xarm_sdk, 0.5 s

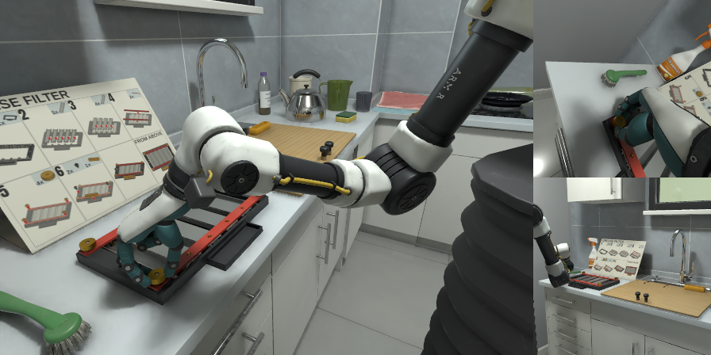R 476 -340 44, 0 1 -100, 97 -24 0, 16, tips 11 32 124, 24 62 125, 6 64 125, -10 40 59, -21 40 54. Base. Camera 457 43 359, -35 -83 -43, -92 40 -2
arm.set_servo_cartesian([475.8, -339.8, 43.9, -179.7, -0.4, 76.1])
arm.set_gripper_position(142)
arm.move_thumb(11.3, 31.8, 123.7)
arm.move_index(24.3, 62.0, 125.2)
arm.move_middle(5.7, 63.7, 125.1)
arm.move_ring(-9.5, 40.2, 58.9)
arm.move_little(-21.3, 40.2, 53.7)
base.move(0.0, 0.0, 0.0)

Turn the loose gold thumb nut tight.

arm.set_servo_cartesian([477.6, -339.5, 44.1, -179.9, 0.1, 34.1])
arm.set_gripper_position(7)
arm.move_thumb(20.3, 53.0, 116.5)
arm.move_index(22.0, 51.7, 121.8)
arm.move_middle(5.5, 53.2, 120.7)
arm.move_ring(-10.1, 41.6, 56.6)
arm.move_little(-21.4, 41.6, 51.4)
